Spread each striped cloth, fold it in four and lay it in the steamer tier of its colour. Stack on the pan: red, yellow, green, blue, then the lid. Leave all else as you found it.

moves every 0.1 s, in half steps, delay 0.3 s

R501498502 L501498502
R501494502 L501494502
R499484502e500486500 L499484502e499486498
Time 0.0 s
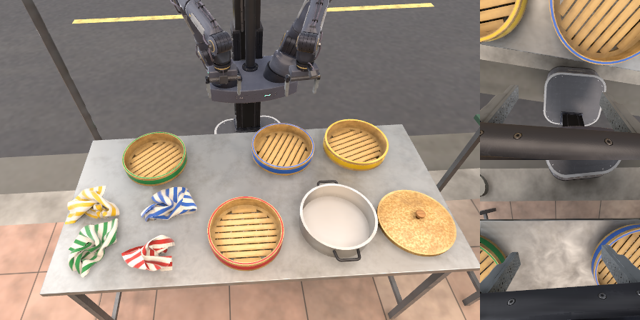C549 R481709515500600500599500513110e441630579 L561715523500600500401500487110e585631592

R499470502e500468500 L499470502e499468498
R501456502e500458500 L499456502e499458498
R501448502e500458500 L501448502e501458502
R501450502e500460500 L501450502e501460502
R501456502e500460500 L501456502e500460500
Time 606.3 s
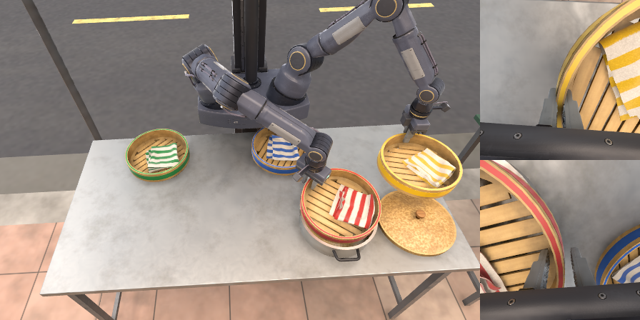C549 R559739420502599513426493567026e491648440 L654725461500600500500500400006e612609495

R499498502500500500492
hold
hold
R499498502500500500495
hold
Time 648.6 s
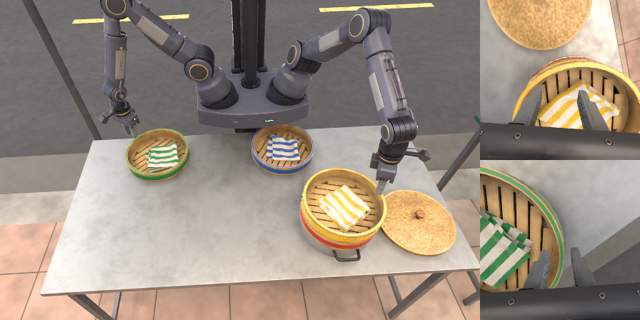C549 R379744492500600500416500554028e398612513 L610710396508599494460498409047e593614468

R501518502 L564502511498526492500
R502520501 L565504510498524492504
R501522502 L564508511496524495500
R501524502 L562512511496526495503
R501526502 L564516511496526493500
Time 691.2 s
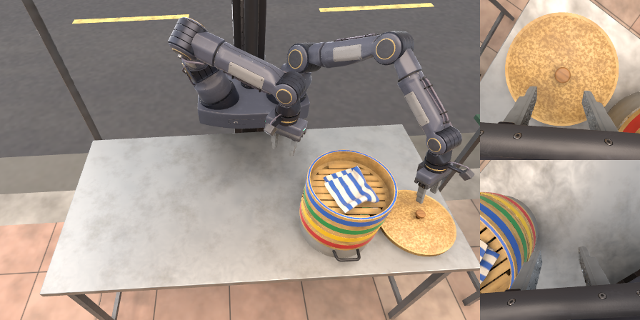C549 R527687417500600499415501553049e460611455 L653730397512598483416501446061e614633468

R439496520 L498526494
R437496520500502500503 L499524496502500499500
R439498520500508500500 L501520498
R439498520500516500500 L501520498500500500500
R441500519501520502500 L499520498
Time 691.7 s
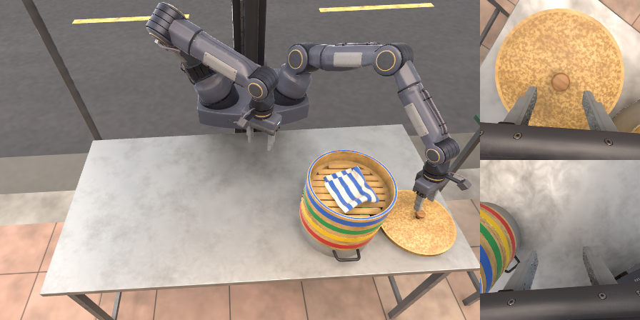C549 R510686422500600500416500554063e446605463 L653739395511598484416500446061e615640465

R445500518501520502505 L499518498
R444498516500518500500 L501518498
R444498516500518500503 L501516498
R444500516500520500500 L499516498
R448500515500520500503 L499516498
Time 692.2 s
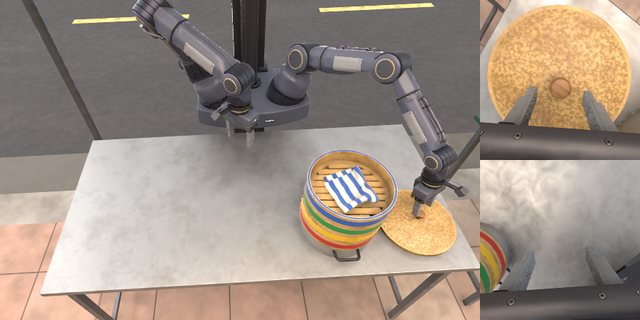C549 R495686427500600499426500567068e437600474 L654745394511598484416500446061e616645463

R448500513500520500500 L502516499
R450500514500520500503 L500514500
R450502513500520500500 L500512500
R451502512500520500503 L500510500
R453502511500520500500 L500510500
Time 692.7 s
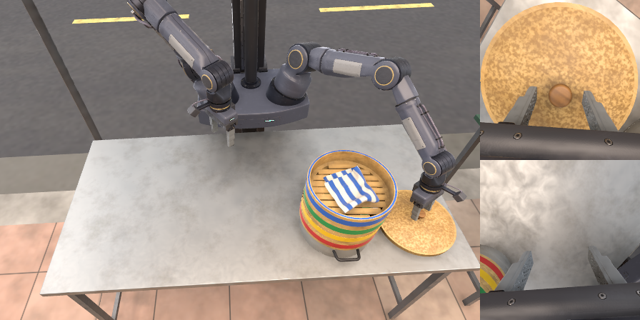C549 R481686430500600500440500580077e432597484 L654750393511598484416500446061e616650461

R457502510500518500500 L498508501
R475502507500510500500
hold
hold
hold
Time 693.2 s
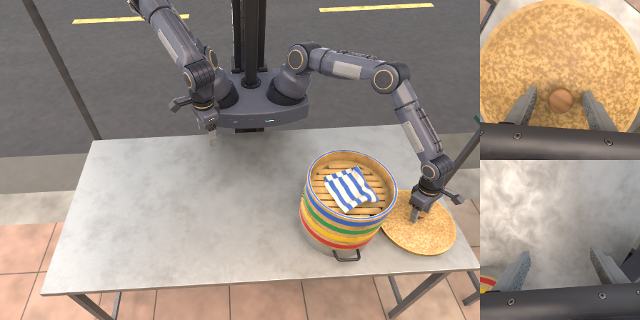C549 R470687433500600500454500589080e429595492 L655752393511598484416500446061e616652460

hold
hold
hold
L496496501
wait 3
L501498502500500500487
L501500502500500500475
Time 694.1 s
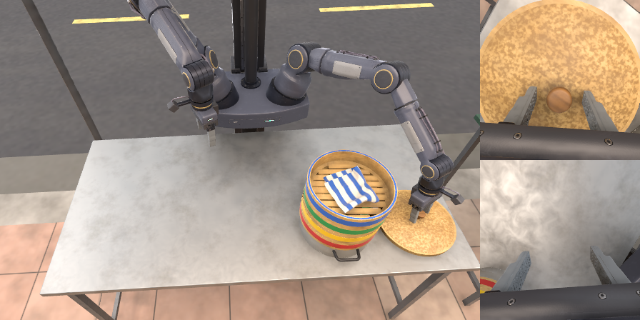C549 R470687433500600500454500589080e429595492 L654752393511598484416500446061e616652460

hold
hold
L501498502
hold
hold
hold
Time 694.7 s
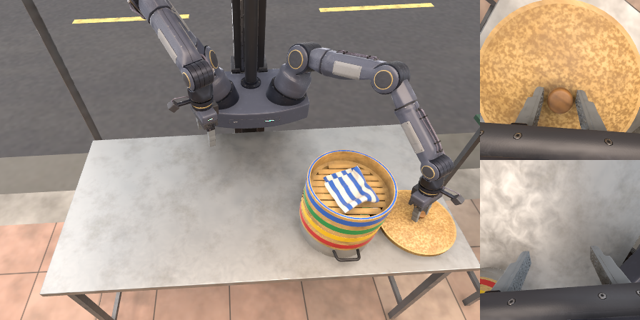C549 R470687433500600500454500589080e429595492 L655752393511598484416500446036e616652460

hold
hold
L498498501499500502464
hold
L499498502500500500500
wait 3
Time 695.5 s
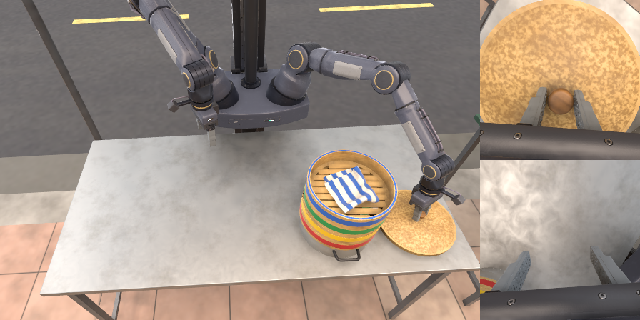C549 R470687433500600500454500589080e429595492 L655753393509598484416499446031e617653461

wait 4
L501484502
L505470503
L507460502
R497498503 L505458503
L502454501
L502450501
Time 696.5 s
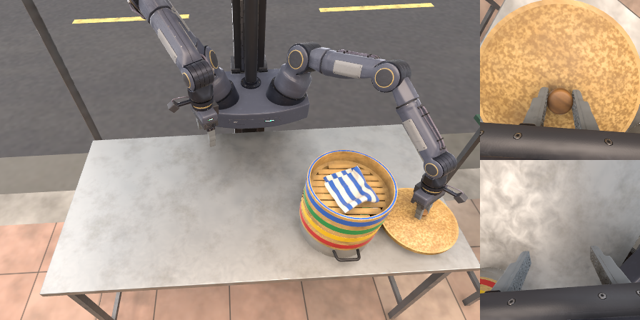C549 R470687433500600500454500589080e429595492 L656748393510598484416500446031e617650462

L501446502
L501438502
L501428502
L501420504
L499412504
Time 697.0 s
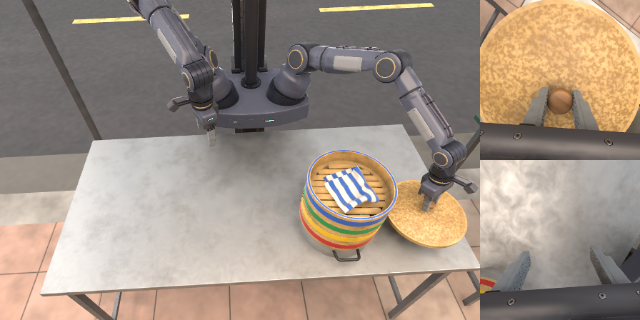C549 R470687433500600500454500589080e429595492 L657734393510598484416499446031e616642464

L499410502
L499406502
L499406504
L499408504
L497412505
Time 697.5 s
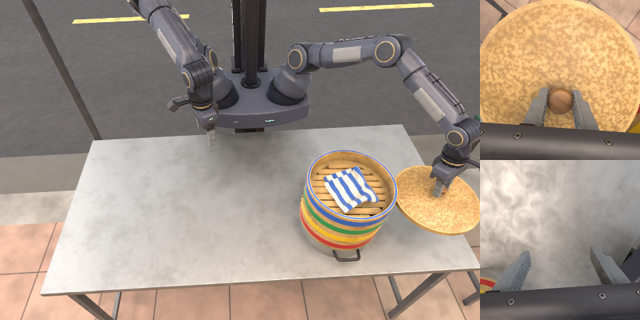C549 R470687433500600500454500589080e429595492 L657711394510598484416500446031e613631468

L499416504
L499420504
L497434505
L497440505
L491448505
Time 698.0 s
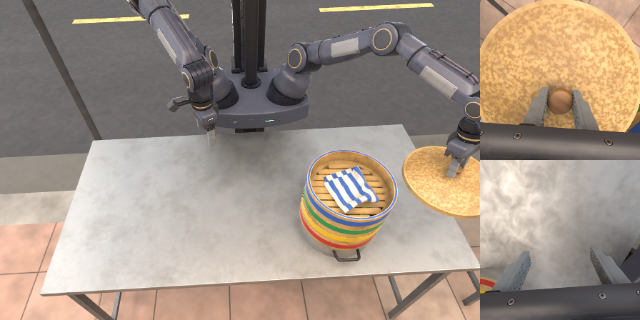C549 R470687433500600500454500589080e429595492 L657689394510598484416499446031e610625471

L480452504
L470460503
L462464505
L453472503
L449480504
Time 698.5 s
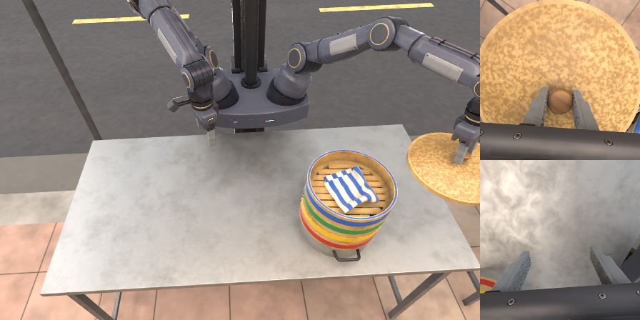C549 R470687433500600500454500589080e429595492 L653675395510598484416500446031e607621472

L444488502
L440494501e486476517
L429498500
L421498500
L415498500
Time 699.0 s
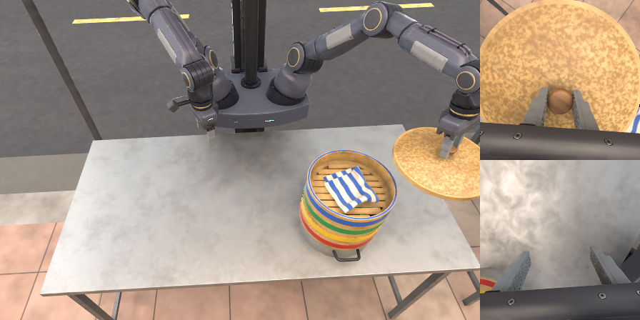C549 R470687433500600500454500589080e429595492 L639671395510598484416500446031e602612476

L410498499
L410498497
L410498497
L412498498
L418498499
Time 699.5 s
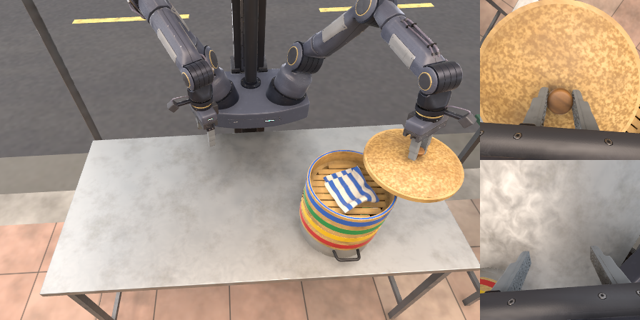C549 R470687433500600500454500589080e429595492 L616672394510598484416500446031e595605480

L426500496
L437500498
L446504499
L452508499
L458512500
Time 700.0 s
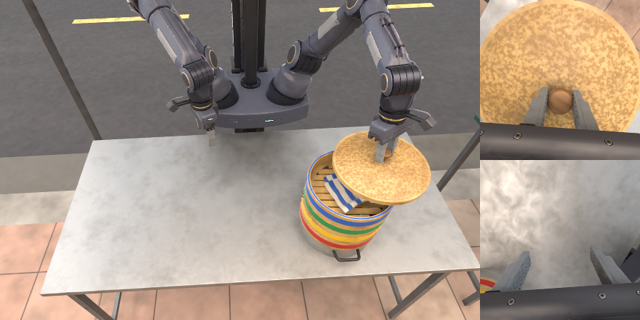C549 R470687433500600500454500589080e429595492 L595672393510598484416500446031e588602480

L460518499
L465520500
L471520502
L484512503
L494502502
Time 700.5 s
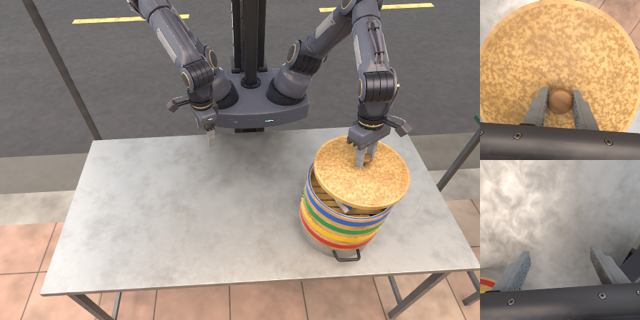C549 R470687433500600500454500589080e429595492 L583677392510598484416500446031e585602478

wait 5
L501498504
hold
hold
hold
L501504502
L500510500
L502512499
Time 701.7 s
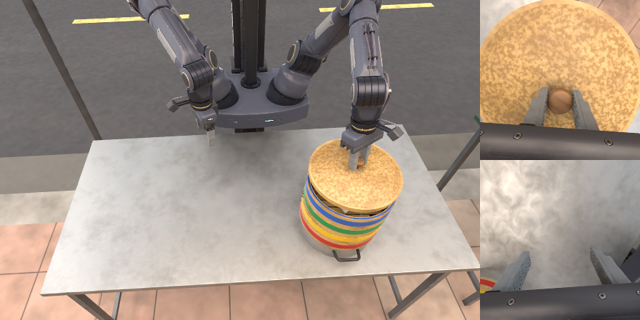C549 R470687433500600500454500589080e429595492 L582679392510598484416500446031e584602477

L502510501
L501512502
L501510502
L501504502
L501500502
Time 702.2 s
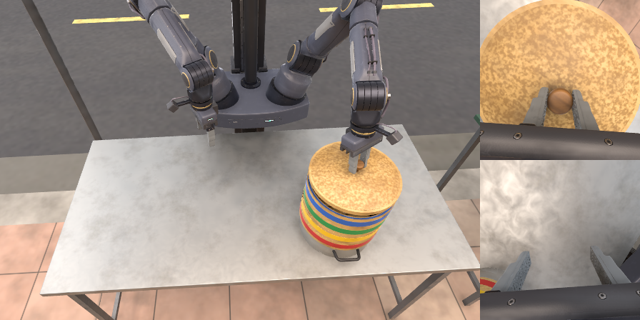C549 R470687433500600500454500589080e429595492 L582683392510598484416500446031e585603476

hold
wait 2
L499500502
L499502502
L501504502
L501504502
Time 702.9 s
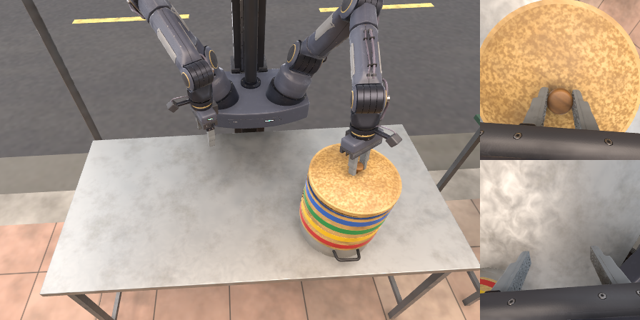C549 R470687433500600500454500589080e429595492 L582684391510598484416500446031e585603476

L499504504
L499502504
L501502502
L500502500
L501504502
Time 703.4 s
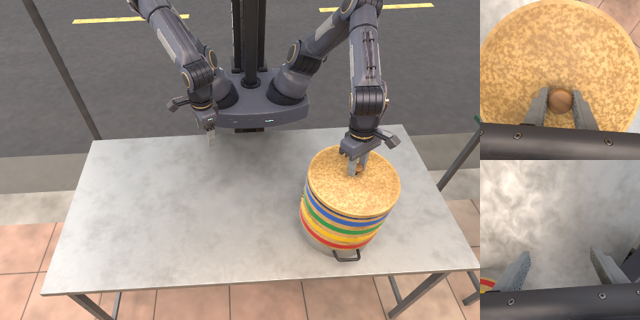C549 R470687433500600500454500589080e429595492 L582686392510598484416500446031e585604475

L499502502
L499502502
L499504502
L501504502
L501502502
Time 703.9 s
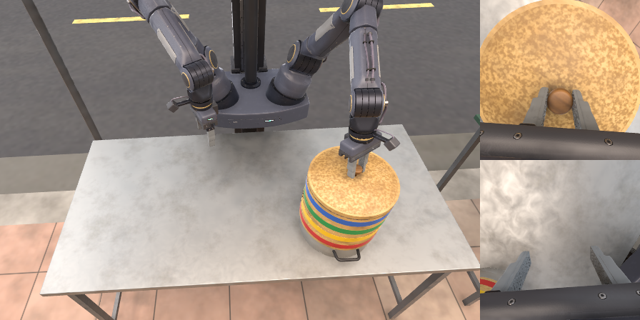C549 R470687433500600500454500589080e429595492 L582687391510598484416500446031e585604475

L501502502
L501504504
L501506502500500500500
L501498502
hold
hold
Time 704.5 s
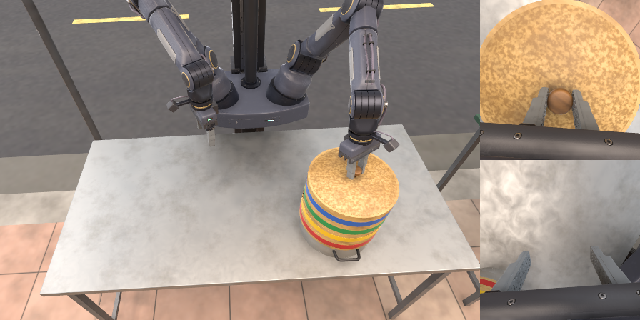C549 R469687433500600500454500589080e429595492 L582688391510598483416499446031e585604475

hold
hold
hold
L499498504500500500539
hold
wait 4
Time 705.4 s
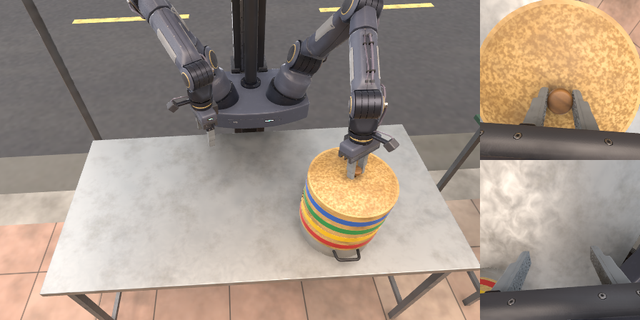C549 R470687433500600500454500589080e429595492 L582688391509598484416499446034e585604475

hold
hold
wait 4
L499478502500500500504
L499458502500500500507
L497450503
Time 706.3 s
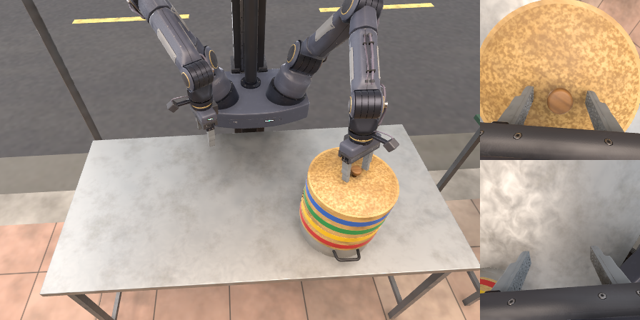C549 R470687433500600500454500589080e429595492 L582688391509598484416499446070e585604475

L497458505500500500510
L498464507
L499470511
L505476524
L513480538
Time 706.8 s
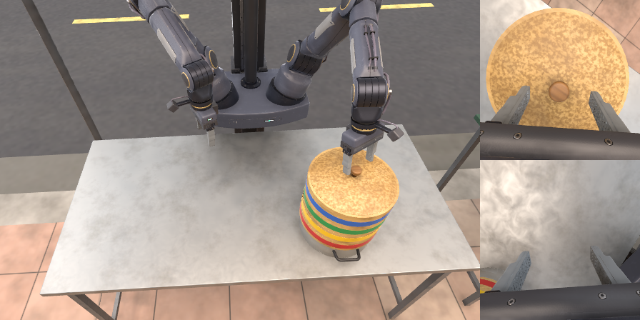C549 R470687433500600500454500589080e429595492 L581677392509598484416499446080e584602478

L523482558
L530484575
L532488582
L532494582
L532498580505502503500
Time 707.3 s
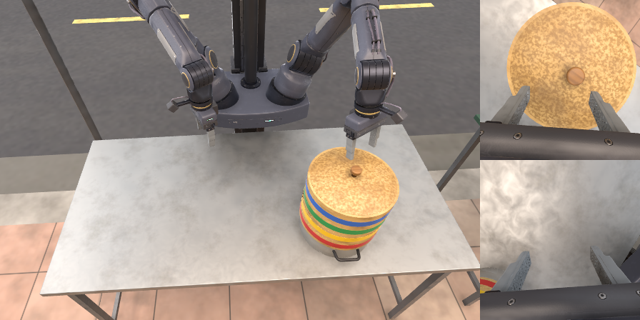C549 R470687433500600500454500589080e429595492 L586672404509598483416499447080e587597491

L531498578510504505500
L531498578512506505500
L534500580512506505500
L536502581512506505500
L537502585512504507500
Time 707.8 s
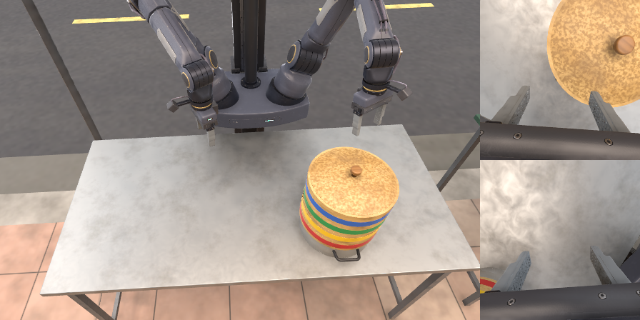C549 R470687433500600500454500589080e429595492 L594671424507599487414499448080e589593506

L537502585512504507500
L536502581512506505500
L523502552
hold
hold
